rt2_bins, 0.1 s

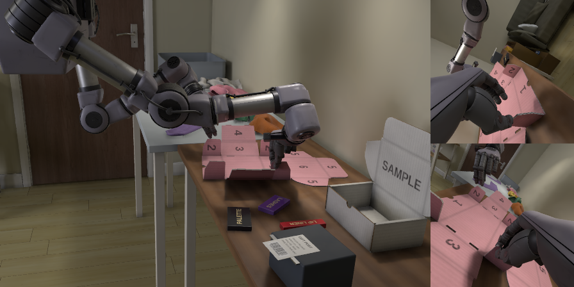R 620 -102 55, -1 24 -97, -3 97 24, 0, tips 15 42 124, 21 54 125, 5 53 125, -12 43 56, -28 40 51. L 451 96 84, 44 -20 -87, -4 97 -24, 30, tips 15 -24 124, 22 -69 126, 5 -69 126, -11 -40 66, -27 -38 59. Base. Camera 323 -1243 508, 10 94 -32, 99 -10 3

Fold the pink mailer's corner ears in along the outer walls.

0 128 128 128 128 128 128 255 128 128 128 128 128 128 128 128 128 128 128 128 128 128 128 128 128 128 128 128 128 174 128 128 128 128 128 128 128 128 128 128 128 128 128 128 128 128 128 128
